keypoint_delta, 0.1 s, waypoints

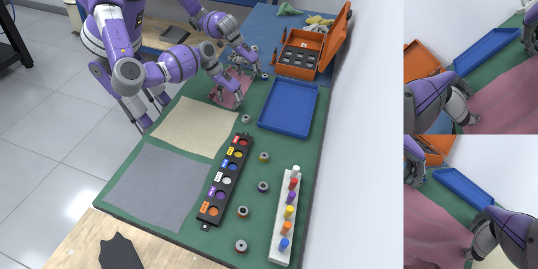R 106 709 845, 0 100 -2, 92 0 -39, 42, tips 15 18 124, 21 75 125, 4 75 125, -12 76 122. L 193 710 1027, 2 100 2, -92 1 40, 42, tips 15 -19 124, 21 -75 125, 4 -75 125, -13 -76 122. Base. Camera 731, 0 73 68, 100 0 0

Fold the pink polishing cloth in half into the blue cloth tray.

R502506500496500502504500498t500500500i500500500m500500500 L501506500502500498494500502t500500500i500500500m500500500r500499500 B500500500
